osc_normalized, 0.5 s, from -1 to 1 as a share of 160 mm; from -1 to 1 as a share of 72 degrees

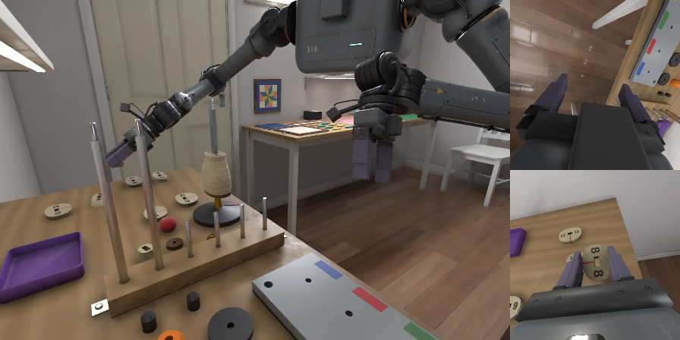R 594 -419 97, 81 -20 -56, -24 -97 0, 44. L 329 224 122, 31 18 -93, 95 -10 30, 94. Base. Camera 854 387 297, -70 -64 -31, -67 74 -2

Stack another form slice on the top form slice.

[-0.190, 0.645, 0.436, 0.001, -0.020, 0.411, 0.16, 0.000, 0.000, 0.000, 0.000, 0.000, 0.000, -1.00, 0.000, 0.000, 0.000]
